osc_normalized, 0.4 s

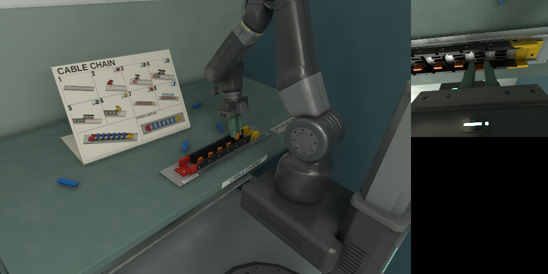R 356 -35 53, -27 -3 -96, 9 -100 0, 17. Base. Camera -262 686 593, 63 -59 -52, -65 -76 8

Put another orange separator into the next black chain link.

[-0.002, 0.001, -0.044, 0.000, 0.000, 0.000, 1.00, 0.000, 0.000, 0.000]
